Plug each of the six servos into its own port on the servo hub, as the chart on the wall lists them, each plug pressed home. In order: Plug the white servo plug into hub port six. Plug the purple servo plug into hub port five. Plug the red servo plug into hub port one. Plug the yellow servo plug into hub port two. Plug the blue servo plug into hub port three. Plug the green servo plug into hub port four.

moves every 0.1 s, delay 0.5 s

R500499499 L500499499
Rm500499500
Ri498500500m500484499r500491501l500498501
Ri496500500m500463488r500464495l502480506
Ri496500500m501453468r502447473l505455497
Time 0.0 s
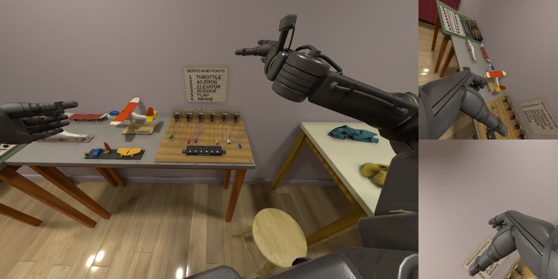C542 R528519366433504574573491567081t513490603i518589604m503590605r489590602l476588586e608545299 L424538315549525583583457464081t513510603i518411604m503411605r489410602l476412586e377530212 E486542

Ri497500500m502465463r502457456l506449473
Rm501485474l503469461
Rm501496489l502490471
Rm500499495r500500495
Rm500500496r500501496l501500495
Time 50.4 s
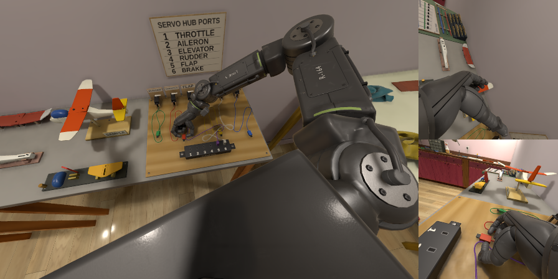C561 R474625318501586450400500498009t515524590i515554592m505536562r491534555l483533550e557546333 L408534299533525591588457481081t513510603i518411604m503411605r489410602l476412586e381526189 E474560

Rt500505498i501495497
R502498499t500511495i502489494m500500498r500500497l500500498
R501493499501499500500t501515492i503485491m500500497
R501485499503496503500l500500498
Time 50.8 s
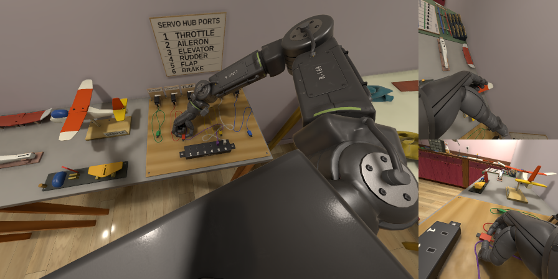C561 R474625318500586450400499498004t515526590i515549592m505536562r491534555l483533550e557546333 L408534299533525591588457481081t513510603i518411604m503411605r489410602l476412586e381526189 E474560

R501478499506493507500t500511495i502489494m500500497r500500498l501500498
R501473499508490511500t500506497i501492496r500500498
R501473498510488513500m500500497r500500498l500500498
R501480499508491510500t500507497r500500498l500500498
Rm500500497r500500498
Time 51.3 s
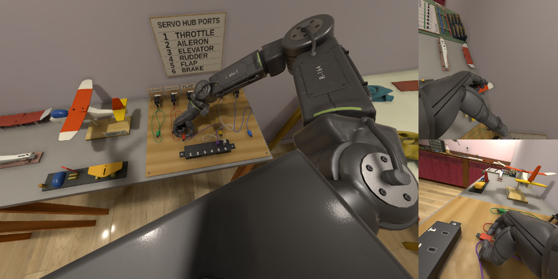C560 R479620322501586450400500498003t515527590i515549591m505536560r491534553l482533548e563541336 L414529303533525591588457481081t513510603i518411604m503411605r489410602l476412586e387521193 E474560

R501496499501498503500r500501498l500501498
R501498499500499501500m500500498r500501498
R501499499m500501498
Rr500501499l500501499
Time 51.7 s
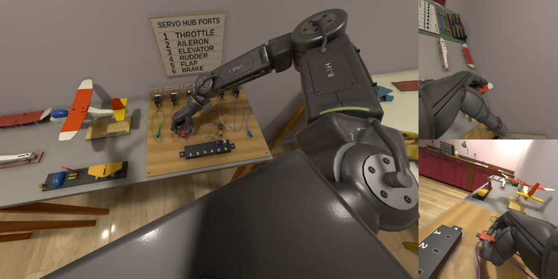C561 R474617318496590457401491488003t515527590i515549592m505537557r492534551l483533546e561544332 L408534299533525591588457481081t513510603i518411604m503411605r489410602l476412586e381526189 E474560

hold
Rr500501499
hold
R501499499501499501500
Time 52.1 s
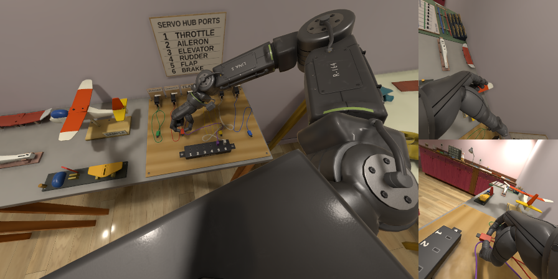C561 R474614318493591460402486483003t514526590i515549592m505537554r492534549l482534544e563544331 L408534299533525591588457481081t513510603i518411604m503411605r489410602l476412586e381526189 E474560

R501498499503497504500
R501495498506493508500
R501492497509489512500
R502489496511487514500
R504488495512485516500
R505487493513485516500t502509496i502492496
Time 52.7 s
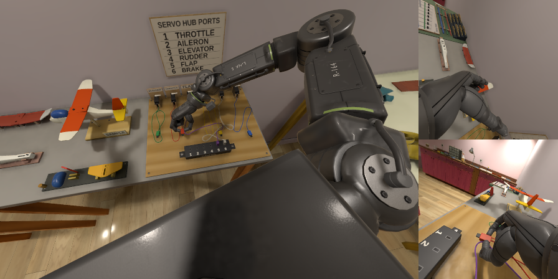C561 R474614318493592460403485483004t514526590i515549592m505538553r492536547l482535543e563544331 L408534299533525591588457481081t513510603i518411604m503411605r489410602l476412586e381526189 E474560

R506488491513484516500t502510495i502490495
R507488489513485516500t503512494i502489494
R507490486513485517500t504514493i502488493
R508491485513484517500t506516492i502487492
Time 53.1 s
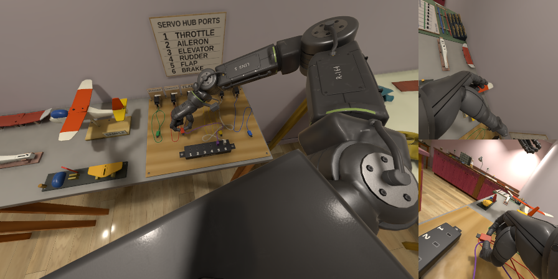C560 R479607322486594468408476470004t513526591i515548592m505538553r492536547l482535543e572541334 L414529303533525591588457481081t513510603i518411604m503411605r489410602l476412586e387521193 E474560

R508493486513484517500t504514494i501488493
R509496488513484516500t502510496i501492496
R509498488512485516500t502509496i502493496
R509499487512485516500
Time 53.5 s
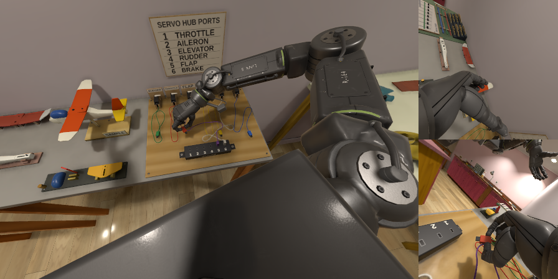C560 R481603320473594478420466450003t511526591i517547592m505538553r492536547l482535543e577544332 L414529303533525591588457481081t513510603i518411604m503411605r489410602l476412586e387521192 E474560

R509500486513485517500
R508501486513485517500
R508503486513484516500
R507505487513484516500i500492495
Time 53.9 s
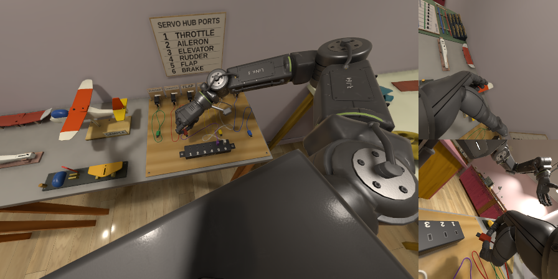C561 R477606313459590486438461432003t514526591i515547592m505538553r492536547l482535543e577553327 L408534299533525591588457481081t513510603i518411604m503411605r489410602l476412586e381526189 E474560

R506506488513484516500
R505508488512485516500
R505509489512485516500i500493496
R504510491512485516500
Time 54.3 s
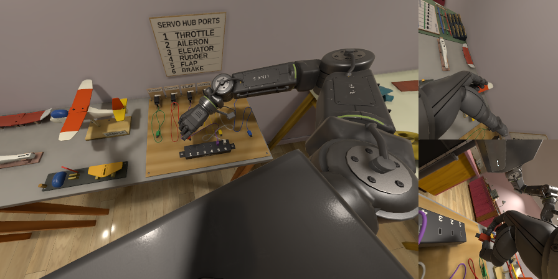C561 R479606308444583490458462417003t514526591i517547592m505538553r492536547l482535543e581557324 L408534299533525591588457481081t513510603i518411604m503411605r489410602l476412586e381526189 E474560

R503510492513484517500
R502509494513484517500
R501507495513484517500
R501506496513486516500
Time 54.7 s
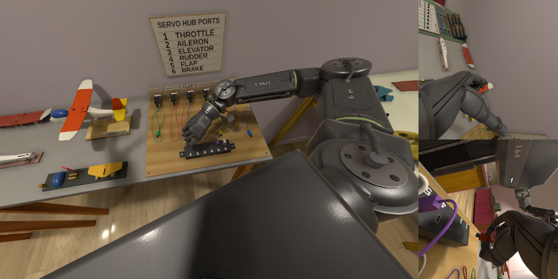C561 R480608304432573490480469407003t514526591i517547592m505538553r492536547l482535543e583561323 L408534299533525591588457481081t513510603i518411604m503411605r489410602l476412586e381525189 E474560

R500504497511488513500
R501503498508491510500
R501501499505494506500
hold
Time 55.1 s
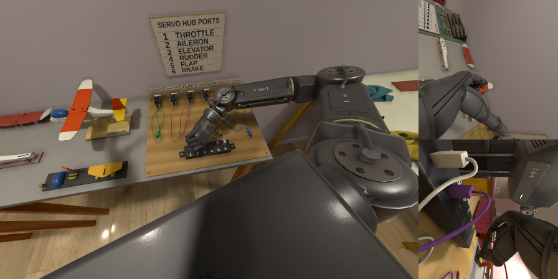C561 R481611302421560487502481402003t514526591i516547592m505538553r492536547l482535543e583566322 L408534299533525591588457481081t513510603i518411604m503411605r489410602l476412586e381525189 E474560

hold
hold
hold
hold
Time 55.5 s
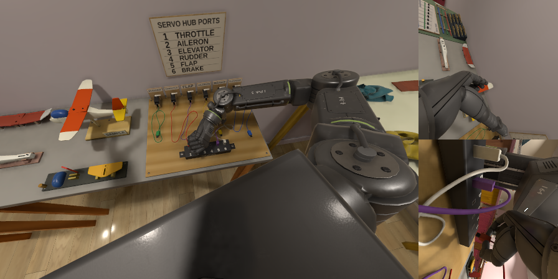C561 R481612301415550482517494402003t514526591i516547592m505538553r492536547l482535543e582568322 L408534299533525591588457481081t513510603i518411604m503411605r489410602l476412586e381525189 E474560

hold
hold
hold
R500501499500500507500
